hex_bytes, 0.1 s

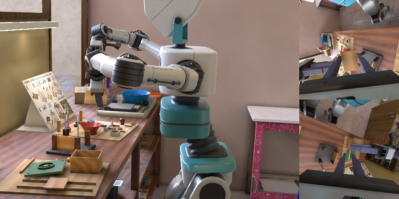R -220 274 1760, -1 77 -63, -1 -63 -77, 25. L -188 324 1703, -1 65 76, 1 76 -65, 63. Base. Camera 573, 1 19 98, 100 -3 0

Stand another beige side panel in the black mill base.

7FE7EB88A7E28087FCCDA80681D8197FE80780C9B7800800800
